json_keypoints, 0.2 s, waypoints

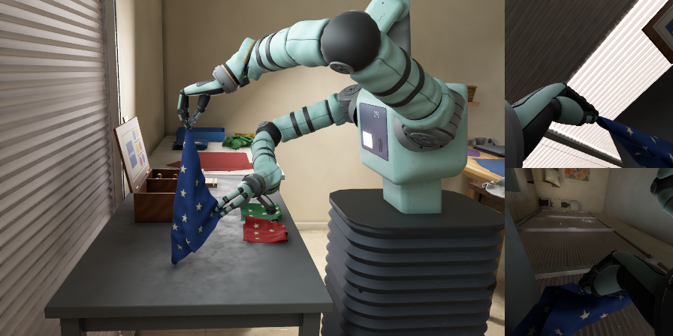R 508 109 147, 77 36 -52, -1 83 56, 0, tips 12 34 105, 17 39 105, 2 38 105. L 585 112 358, 26 0 -96, -96 1 -26, 0, tips 12 -37 105, 17 -42 105, 4 -37 105. Base. Camera 520 1014 478, -9 -97 -24, -100 8 3
{"right": {"points": [415.3, 65.2, 209.0, 508.2, 100.6, 141.0, 508.0, 117.1, 152.2], "thumb": [11.6, 33.7, 104.9], "index": [17.5, 39.2, 104.5], "middle": [2.2, 38.1, 105.2]}, "left": {"points": [553.9, 112.1, 473.9, 575.7, 112.0, 355.5, 595.0, 111.8, 360.7], "thumb": [12.0, -37.5, 104.6], "index": [17.5, -41.6, 105.3], "middle": [4.3, -37.2, 105.0]}, "base": [0.0, 0.0, 0.000]}

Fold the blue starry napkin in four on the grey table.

{"right": {"points": [395.5, 62.7, 220.5, 487.8, 97.9, 151.6, 487.6, 114.5, 162.7], "thumb": [15.2, 55.4, 95.6], "index": [15.8, 26.7, 98.3], "middle": [4.3, 31.4, 101.2]}, "left": {"points": [555.4, 103.9, 472.9, 575.2, 103.8, 354.1, 594.8, 105.4, 359.1], "thumb": [15.4, -56.8, 95.2], "index": [16.5, -27.1, 98.4], "middle": [4.0, -31.6, 100.7]}, "base": [-0.1, -0.1, 0.000]}
